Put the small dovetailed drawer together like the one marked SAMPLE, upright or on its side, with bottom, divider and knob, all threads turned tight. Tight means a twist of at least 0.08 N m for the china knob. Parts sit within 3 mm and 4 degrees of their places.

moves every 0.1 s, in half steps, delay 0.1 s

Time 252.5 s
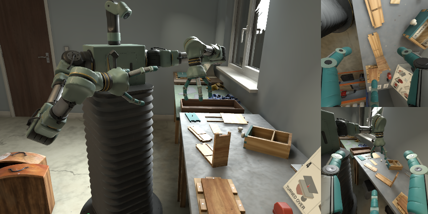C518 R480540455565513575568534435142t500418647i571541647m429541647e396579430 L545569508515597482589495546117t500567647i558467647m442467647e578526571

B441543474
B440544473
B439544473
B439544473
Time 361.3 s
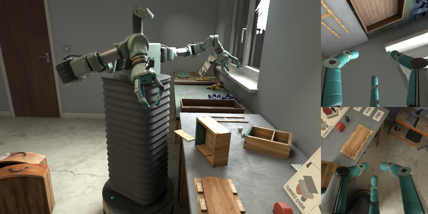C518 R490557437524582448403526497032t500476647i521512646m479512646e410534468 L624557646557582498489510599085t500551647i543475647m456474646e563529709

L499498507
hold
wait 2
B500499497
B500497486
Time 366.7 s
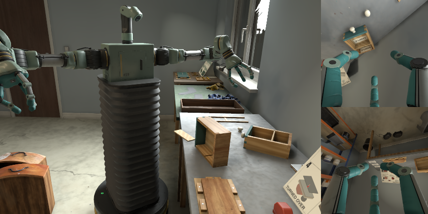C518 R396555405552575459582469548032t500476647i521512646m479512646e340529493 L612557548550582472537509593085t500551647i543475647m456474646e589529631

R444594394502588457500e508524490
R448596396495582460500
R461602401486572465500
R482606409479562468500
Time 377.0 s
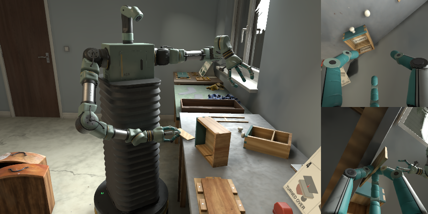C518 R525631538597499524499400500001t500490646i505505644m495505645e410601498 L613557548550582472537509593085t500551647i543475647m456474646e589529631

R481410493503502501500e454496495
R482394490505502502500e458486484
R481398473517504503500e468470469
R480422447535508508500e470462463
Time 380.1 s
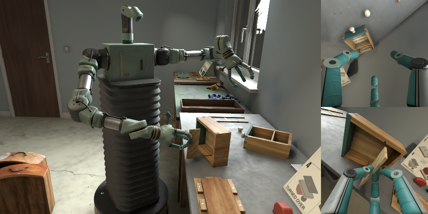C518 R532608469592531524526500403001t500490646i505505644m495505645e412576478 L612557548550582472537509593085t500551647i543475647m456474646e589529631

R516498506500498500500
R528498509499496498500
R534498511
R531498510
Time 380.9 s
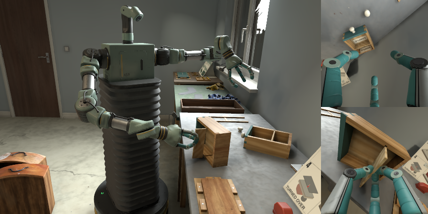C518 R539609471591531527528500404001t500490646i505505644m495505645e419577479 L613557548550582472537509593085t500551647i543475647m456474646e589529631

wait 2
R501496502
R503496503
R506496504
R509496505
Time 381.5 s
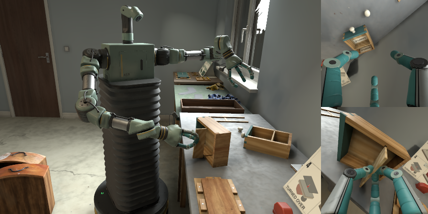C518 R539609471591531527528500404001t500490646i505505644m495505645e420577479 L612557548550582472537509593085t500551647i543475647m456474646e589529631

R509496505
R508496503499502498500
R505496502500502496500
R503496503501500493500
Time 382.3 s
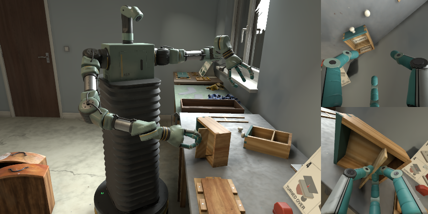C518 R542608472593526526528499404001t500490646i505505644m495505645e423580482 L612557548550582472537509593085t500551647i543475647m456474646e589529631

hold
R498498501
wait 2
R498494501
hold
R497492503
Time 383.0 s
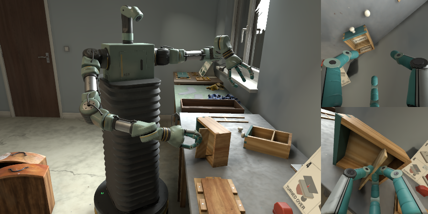C518 R543609472593526527528500404001t500490646i505505644m495505645e423580482 L612557548550582472537509593085t500551647i543475647m456474646e589529631

hold
hold
R496496502502500499500
hold
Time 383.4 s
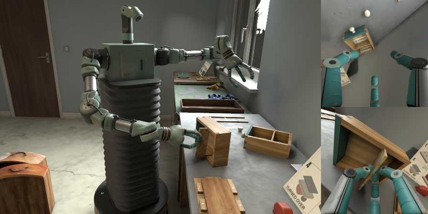C518 R543608472593526526527500404001t500490646i505505644m495505645e423580482 L613557548550582472537509593085t500551647i543475647m456474646e589529631

hold
R497496503502500499500
hold
hold
hold
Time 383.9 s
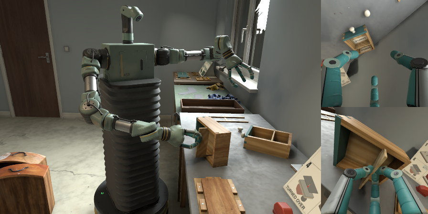C518 R543608472593525527527501404001t500490646i505505644m495505645e423580482 L613557548550582472537509593085t500551647i543475647m456474646e589529631

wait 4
R496494502
hold
hold
hold
R496498502
hold
hold
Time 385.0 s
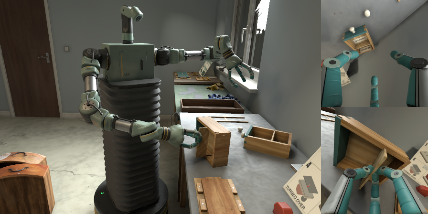C518 R543608472593525527527501404001t500490646i505505644m495505645e422580482 L613557548550582472537509593085t500551647i543475647m456474646e589529631

hold
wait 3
R498496501497500499500
hold
hold
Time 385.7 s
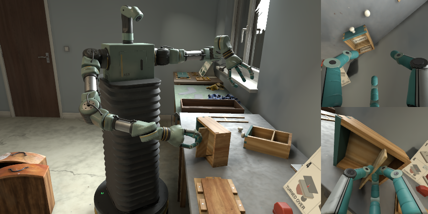C518 R543608472593525527527500404001t500490646i505505644m495505645e423580482 L612557548550582472537509593085t500551647i543475647m456474646e589529631

hold
hold
R496498502497500499500
hold
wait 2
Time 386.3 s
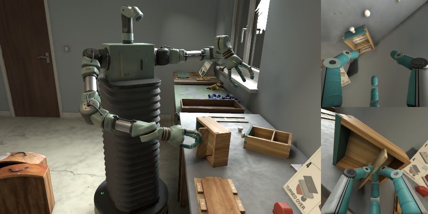C518 R543608472593525526527499404001t500490646i505506644m495505645e422581482 L612557548550582472537509593085t500551647i543475647m456474646e589529631

hold
R503496503
R511496504501498497500
R523496507500498496500
R533498509501498493500
R536498512501500493500
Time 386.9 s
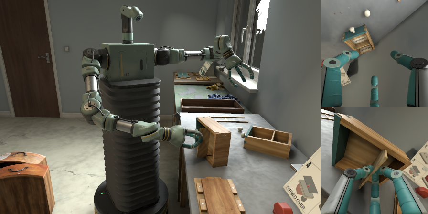C518 R545608473593524527528498404001t500490646i505506644m495505645e426582484 L612557548550582472537509593085t500551647i543475647m456474646e589529631

R534498511501500493500
R528498509e542512525
R521498508
R514498507
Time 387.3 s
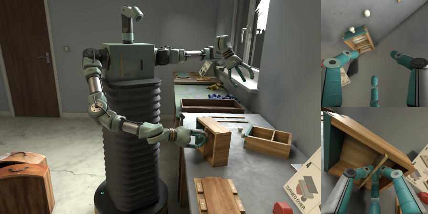C518 R550608474594521527528498404001t500490646i505506644m495505645e431583487 L613557548550582472537509593085t500551647i543475647m456474646e589529631

R509496505
hold
hold
hold
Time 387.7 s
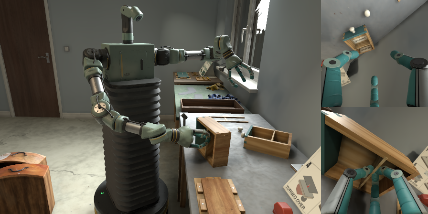C518 R553609475594521527528498404001t500490646i505506644m495505645e434584488 L612557548550582472537509593085t500551647i543475647m456474646e589529631

R498496501
hold
hold
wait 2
R499494503
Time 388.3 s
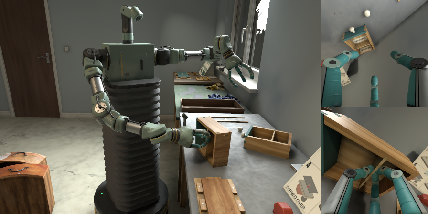C518 R553609475594521527528498404001t500490646i505506644m495505645e434584488 L612557548550582472537509593085t500551647i543475647m456474646e589529631

hold
R500494504
R499496503499500498500
hold
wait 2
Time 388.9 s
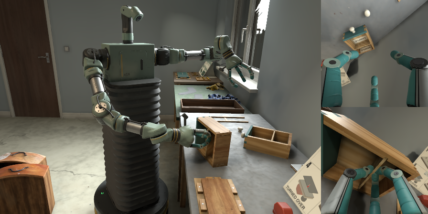C518 R553609475594520527528498404001t500490646i505506644m495505645e435584489 L612557548550582472537509593085t500551647i543475647m456474646e589529631

Rt500520488i480486483m521486483 L495510503495492503500t500496500i496502500m504502500
Rt500507496i492495495m508495495 L494526505489482505500t500488500i490506500m510506500
Rt500499500i501500500m499500500 L492558510476462511500t500488500i490506500m510506500
Rt500498500i502501500m498501500 L490588518465444516500t500488500i490506500m510506500
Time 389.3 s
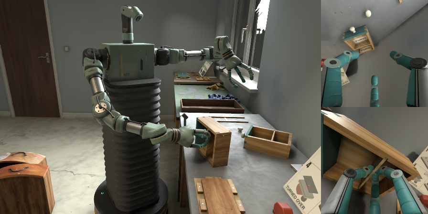C518 R553609475594520527528498404002t500489646i505506645m494506645e435584489 L612560548551582472531513594073t500544647i538478647m461477647e588530633

Rt500497500i503501500m498501500 L486614522458428524500t500499500i499501500m501501500
Rt500497500i503502500m497502500 L485630525453418528500t500492498i490506497m510506497
R492496502 L485638525453414533500t500497500i497502500m503502500
R487496500i502501500m498501500 L485638525455412536500t500495500i496502500m504502500
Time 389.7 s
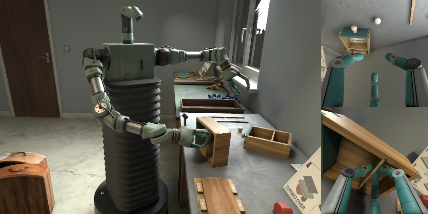C518 R554609475594520527528498404009t500485646i508508645m491507645e435584489 L611579551551582474489536593054t500535646i530483646m469482646e587534637

R474498496t500499500i504501501m496501501 L487632524458414537500t500498500i497502500m503502500
R461496492t500499500i505500501m496501501 L486620522464420536500t500487496i484509494m516509494
R440496488498500501500m496501501 L489594518472436530500t500497500i497502500m503502500
R418496485496498502500t500499500i503500501 L491564513481456522500t500492498i491505497m509505497
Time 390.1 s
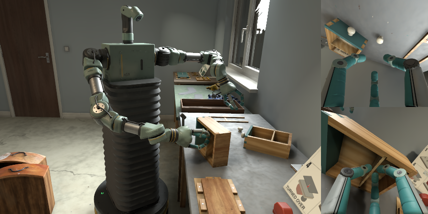C518 R550609474594520527528497404015t500484646i512508646m488508646e429585487 L609601555545586478441548566036t500527644i522488644m478487644e587537637

R394498485484490503500m498500501 L494534507491476513500t500507502i508495503m492496503
R374498490468480506500
R357500495448468511500i501500500e388464462
R345506503432460516500e382448460 Lt500503501
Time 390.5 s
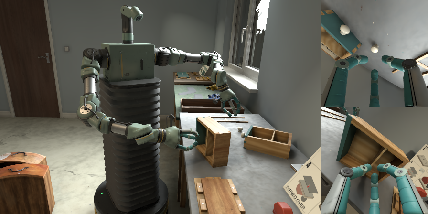C518 R535609472593524529532491406018t500483646i514508646m485509647e417584484 L608608556542588479429546553041t500530646i524486645m475486645e587538637

R340510501423456520500e383434461 Lm499499501
R338514498421454525500e387430470
R338514489420456528500e394428476
R339516480422458532500
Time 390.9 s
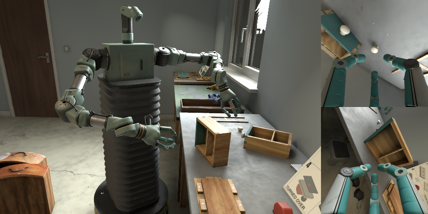C518 R510611471582546535554460426018t500483646i515508646m485509647e397575477 L608608556542588479429546553049t500533647i528484646m472484647e587538637

R340514473426462534500
R341508465426466536500
R343500460429470537500
R344492457430472539500
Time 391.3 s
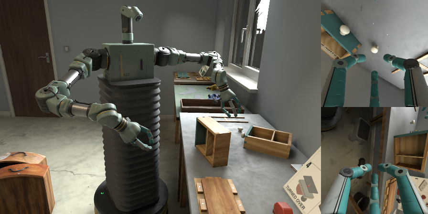C518 R480615466562576522577447466018t500483646i515508646m485509647e375561476 L608608556542588479429546553049t500533647i528484646m472484647e587538637

R347482454433474540500
R349474450433476542500
R353462449436478543500
R357452447437480545500
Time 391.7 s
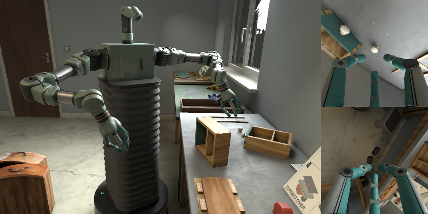C518 R455613457541591497591458497018t500483646i515508646m485509647e361551479 L608608556542588479429546553049t500533647i528484646m472484647e587538637

R360440450437484545500
R366432452437486545500
R372424457439488544500
R385422465444490541500
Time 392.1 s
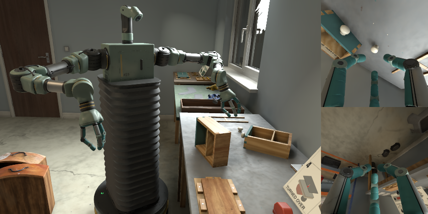C518 R431603447520592466597485517018t500483646i515508646m485509647e350543485 L608608556542588479429546553049t500533647i528484646m472484647e587538637

R409432474456492533500
R437448483469496523500
R465470490482498513500
hold
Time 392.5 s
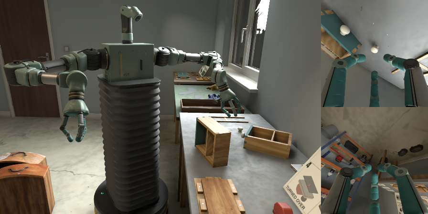C518 R417593442507583445597507522018t500483646i515508646m485509647e344539490 L608608556542588479429546553049t500533647i528484646m472484647e587538637

R494494501
hold
hold
hold
hold
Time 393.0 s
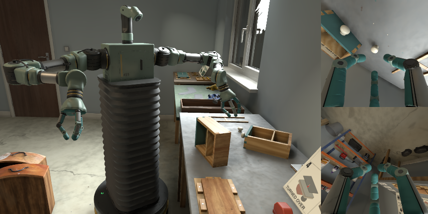C518 R415592442506582443597509522018t500483646i515508646m485509647e343539490 L608608556542588479429546553049t500533647i528484646m472484647e587538637

hold
R500500500 L498498501
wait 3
L498496501
R499498503
hold
L502502499502498504500
L509510496505498511500
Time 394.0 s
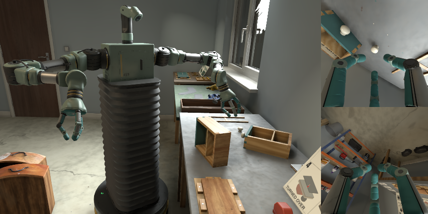C518 R416592442506582443597509522018t500483646i515508646m485509647e343540490 L608608556542588479429546553049t500533647i528484646m472484647e587538636

L524526489512500525500
L538544482522500543500
L549558477527500554500e518522401
L549566473528500555500
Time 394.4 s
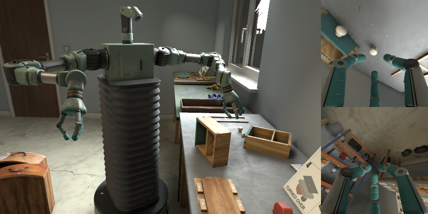C518 R416592442506582443597509522018t500483646i515508646m485509647e343540490 L611612555531594485424534555049t500533647i528484646m472484647e588540632

L540564477522500547500
L525560486515500533500
L511550495
L503538501
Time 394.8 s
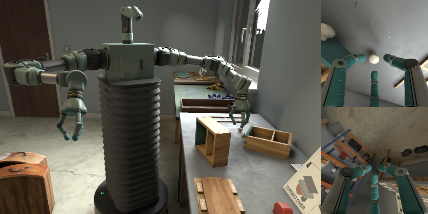C518 R416592441506582443597509522018t500483646i515508646m485509647e343539490 L618623551503600498419504558049t500533647i528484646m472484647e590545615

L501522502
L499512503
hold
hold
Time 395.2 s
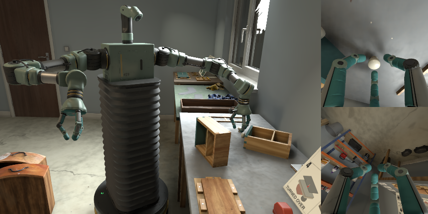C518 R416592442506582443597509522018t500483646i515508646m485509647e343539490 L618629551500600499419501558049t500533647i528484646m472484647e590547612

hold
L498496501
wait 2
Lt500493500i494503501m507504500
Lt500488500i491506501m511506500
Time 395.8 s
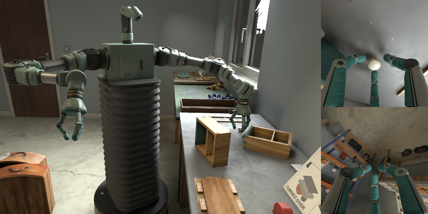C518 R416592442506582443597509522018t500483646i515508646m485509647e343539490 L618629551501600499419501558048t500533647i528484646m472484647e590547612

Lt500488500i490506500m511506500
Lt500494500i495503499m505503499
Lt500496498i494504497m506504497
Lt500493497i489506495m510506495
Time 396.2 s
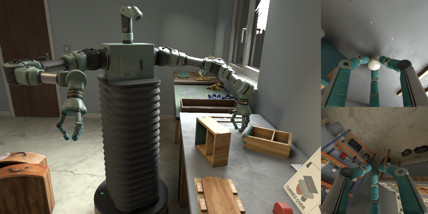C518 R416592442506582443597509522018t500483646i515508646m485509647e343539490 L618629551501600499418501558027t500522647i519489647m482490646e590547612

Lt500489495i485509493m514508493
Li486508494
hold
Li487507494
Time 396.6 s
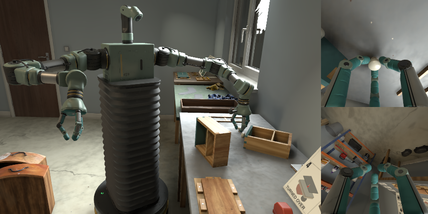C518 R416592442506582443597509522018t500483646i515508646m485509647e343539490 L618629551501600499418501558024t500520646i518490646m483491646e590547612

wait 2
R513496505499500498500t500505500i497498500m505497499 L498492501
R532494512500500496500 L498486501
R565492521501500488500i497498500 L498470501
R596490531501500482500t500505500i496498500m504498500 L496456500497504499500
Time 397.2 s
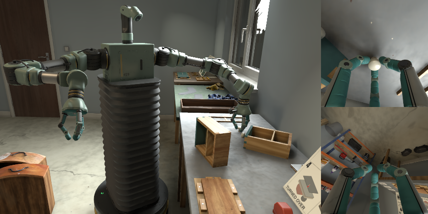C518 R419592442507582443597508522011t500487646i513507646m489507646e346540488 L618628550501600499418501558024t500520646i518490646m483491646e590547613

R621486539501500478500t500505500m503498500 L481448498489518496500
R635484544503500477500i496498500m503498500e598512435 L464448494481534491500
R643484547506498475500t500505500i496498500m504498500 L441460487468558484500
R643484548509498476500t500504500i496498500m504498500 L424474484460576476500
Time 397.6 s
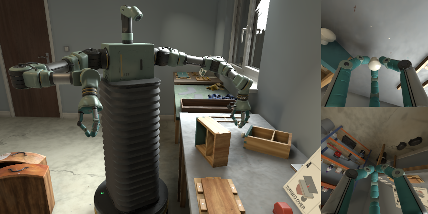C518 R438590448516581444597496522003t500492647i509505646m492505646e361542478 L615620549503600492426507567024t500520646i518490646m483491646e590543620

R645484548509498476500t500504500i496498500m504498500 L411486479456588467500
R644484546511498477500t500502499m502498499 L404490478453592460500
R644484546512496479500t500505498i495497497m506496497 L403492476454590453500
R644484544515496480500t500506497i494496496 L401492477455588446500
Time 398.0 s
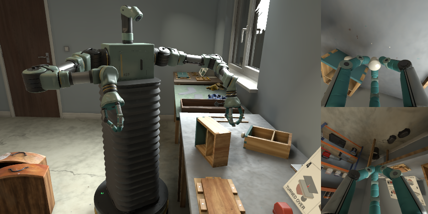C518 R460588456526581448596483522000t500493648i508505648m493505648e375544472 L604618546511594469462533587024t500520646i518490646m483491646e588542631

R639484544515496480500i495497497 L403492476459582440500
R634484542516496482500 L406494477463576438500
R626486539517496484500 L410494477466568436500e490528518
R619486538517494485500 L415494478467560434500e490546516
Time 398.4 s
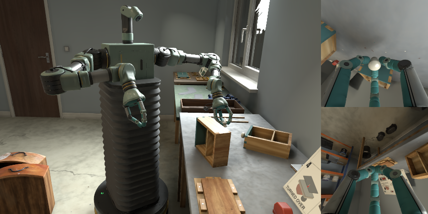C518 R484586463536582456593471522000t500494647i507504647m494504647e396544467 L589617541518579442518556581024t500520646i518490646m483491646e586542639

R619486538519494485500 L415494478467556429500i487508494m513506495e486562509
R626486539522494485500 L412494477467554418500e484578503
R634484542524494485500 L408492476466552412500
R641484543526494486500t500505497 L404492474465546404500
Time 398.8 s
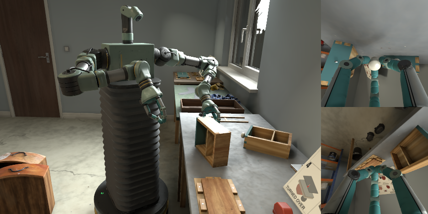C518 R507584470545583468589460521000t500494647i507504647m494504647e417546468 L574617536524556421569548554024t500520646i518490646m483490646e583554640

R644484544528494485500 L402492473465540400500
R644484544531494486500m505497497 L402494473467532394500
R644484544532494488500t500504498 L405494471468526396500
R642484545533494489500 L416494466472518405500
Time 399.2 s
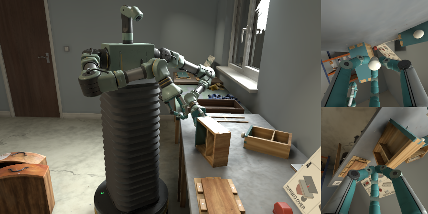C518 R529582477551584481586452517000t500494647i507504647m494504647e432547471 L561616531527529408594513532024t500520646i519490646m483490646e579568638

R634488542533494491500 L433494460477512421500
R613500536530494493500 L459496453484506446500e475560450
R585516527523496494500 L481496449490502469500
R551534516 L495496456496502486500
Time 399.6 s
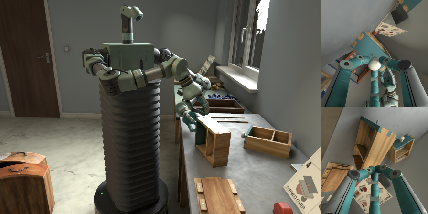C518 R551581484555584499583446510000t500494647i507504647m494505647e450547480 L549615525527503404592471525024t500520646i519490646m483490646e572583632

R523542507507500497500 L500496467
R503538503
R499524503
R496512502
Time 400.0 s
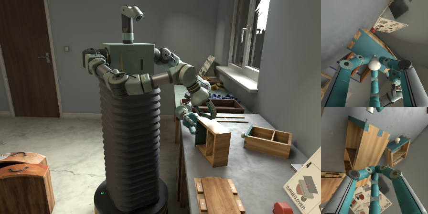C518 R558587486556583505582444507000t500494647i507504647m494505647e456551484 L549615519527500404591466525024t500520646i519490646m483490646e571586627

hold
hold
hold
Rm504498497
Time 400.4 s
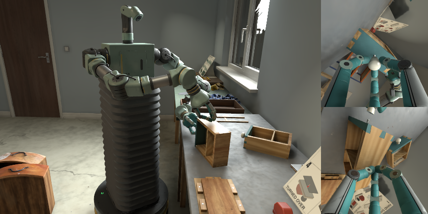C518 R558589486556583505582444507000t500494647i507504647m494505647e456553485 L549615518526500404591466525024t500520646i519490646m483490646e571586627

hold
hold
R495494503
hold
Rt500503498 Lm512507494
R496496500
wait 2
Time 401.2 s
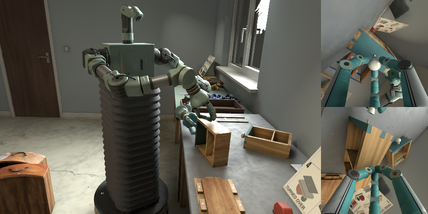C518 R558589486556583505582444507000t500493647i507504647m493505647e455553484 L549615518526500404591466525024t500520646i518490646m483491646e571586627

hold
R496502502
R496508502
R496512502
R496514502
R496514502t500504498
